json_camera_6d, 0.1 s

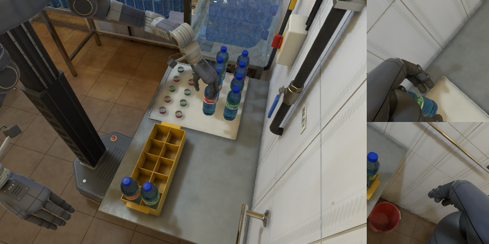R -342 209 631, 1 56 83, 92 33 -23, 96, tips 15 -12 123, 21 106 124, 4 106 125, -13 107 122, -28 104 102. L 82 -122 983, 1 57 82, -82 -47 33, 43, tips 15 -18 124, 23 -76 126, 6 -76 125, -10 -41 66, -22 -39 60. Base. Camera 995, -1 -56 -83
{"right": {"position": [-0.342, 0.209, 0.631], "rotation": [0.401, -0.761, 0.510, 0.916, 0.330, -0.228], "gripper": 0.096, "thumb": [0.015, -0.012, 0.123], "index": [0.021, 0.106, 0.124], "middle": [0.004, 0.106, 0.125], "ring": [-0.013, 0.107, 0.122], "little": [-0.028, 0.104, 0.102]}, "left": {"position": [0.082, -0.122, 0.983], "rotation": [-0.579, 0.674, -0.460, -0.815, -0.474, 0.333], "gripper": 0.043, "thumb": [0.015, -0.018, 0.124], "index": [0.023, -0.076, 0.126], "middle": [0.006, -0.076, 0.125], "ring": [-0.010, -0.041, 0.066], "little": [-0.022, -0.039, 0.060]}, "base": [0.000, 0.000, 0.000]}

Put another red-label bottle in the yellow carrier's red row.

{"right": {"position": [-0.342, 0.209, 0.631], "rotation": [0.401, -0.760, 0.511, 0.916, 0.330, -0.229], "gripper": 0.096, "thumb": [0.015, -0.012, 0.123], "index": [0.021, 0.106, 0.124], "middle": [0.004, 0.106, 0.125], "ring": [-0.013, 0.107, 0.122], "little": [-0.028, 0.104, 0.102]}, "left": {"position": [0.104, -0.156, 1.008], "rotation": [-0.505, 0.713, -0.486, -0.863, -0.413, 0.291], "gripper": 0.043, "thumb": [0.015, -0.018, 0.124], "index": [0.023, -0.076, 0.126], "middle": [0.006, -0.076, 0.125], "ring": [-0.010, -0.041, 0.065], "little": [-0.021, -0.039, 0.059]}, "base": [0.000, 0.000, 0.000]}
